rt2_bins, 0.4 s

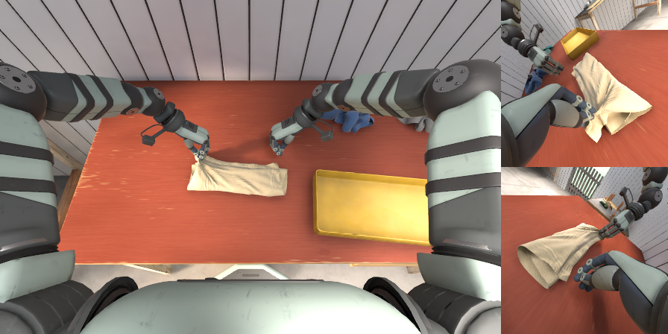R 494 -88 904, -24 0 -97, 0 100 0, 0, tips 12 49 101, 19 39 101, 3 37 102, -11 42 102. L 482 150 902, -24 0 -97, 1 100 0, 0, tips 11 -37 104, 19 -42 106, 3 -41 107, -11 -38 102. Base. Head 0 62. Camera 121 0 1517, 47 0 -88, 0 -100 0

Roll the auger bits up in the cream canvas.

0 128 128 128 128 128 128 255 128 131 127 129 126 128 128 128 128 128 128 128 128 128 128 128 128 128 255 128 128 128 128 128 128 128 128 128 128 128 128 128 128 128 128 128
